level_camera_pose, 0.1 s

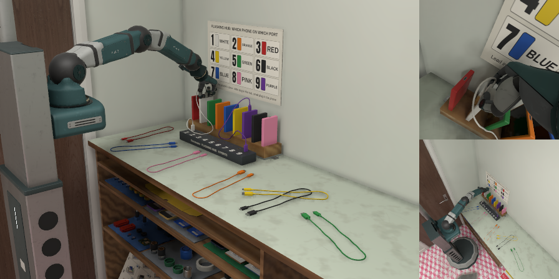R -20 570 2307, -12 96 24, 80 -5 60, 6, tips 18 31 106, 19 59 108, 7 45 63. Base. Camera 732, 0 32 95, 100 1 0
R495642827488596524580495560006t500500500i500500500m500500500 B500500500

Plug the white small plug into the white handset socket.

R497640824488596524580495560005t500501500i500501500m500500501
